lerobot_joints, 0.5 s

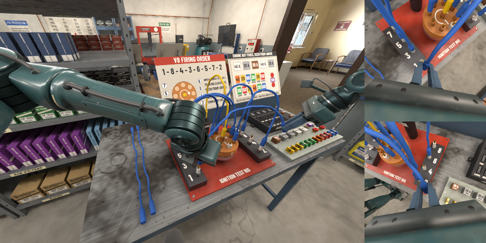R joints 94 78 -82 88 111 -80 -44, 486 -416 1062, 30 40 -87, 81 -59 0, 14. L joints 112 12 -99 117 80 -69 77, 376 -71 1035, 38 -25 -89, -54 -84 0, 14. Torso joints 394. Base. Camera 118 -5 1341, 83 -4 -55, -5 -100 0
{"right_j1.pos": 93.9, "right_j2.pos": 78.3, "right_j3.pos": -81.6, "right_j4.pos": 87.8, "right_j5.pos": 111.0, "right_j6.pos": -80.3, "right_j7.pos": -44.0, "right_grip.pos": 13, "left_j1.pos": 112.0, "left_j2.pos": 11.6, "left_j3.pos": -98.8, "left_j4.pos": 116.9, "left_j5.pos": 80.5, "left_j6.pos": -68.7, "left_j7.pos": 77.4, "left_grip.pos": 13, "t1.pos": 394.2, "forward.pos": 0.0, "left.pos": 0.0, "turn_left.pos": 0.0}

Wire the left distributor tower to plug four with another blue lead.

{"right_j1.pos": 84.6, "right_j2.pos": 72.7, "right_j3.pos": -79.6, "right_j4.pos": 71.9, "right_j5.pos": 130.0, "right_j6.pos": -77.0, "right_j7.pos": -71.8, "right_grip.pos": 0, "left_j1.pos": 115.0, "left_j2.pos": -0.9, "left_j3.pos": -99.0, "left_j4.pos": 105.0, "left_j5.pos": 73.7, "left_j6.pos": -76.1, "left_j7.pos": 96.9, "left_grip.pos": 0, "t1.pos": 394.2, "forward.pos": -0.1, "left.pos": 0.0, "turn_left.pos": 0.0}
